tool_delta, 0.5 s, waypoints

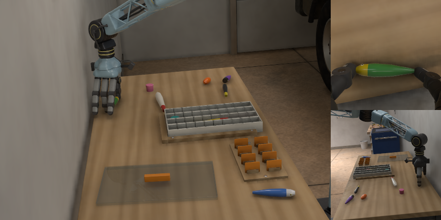R -252 700 1810, 0 100 0, -22 0 -97, 102, tips 0 -64 176, 30 112 167, 0 62 178, -30 105 171. Camera 723, -3 38 92, 100 7 0

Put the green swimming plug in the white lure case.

R514509459500500506485t500503500i500493503m500493501r500499500
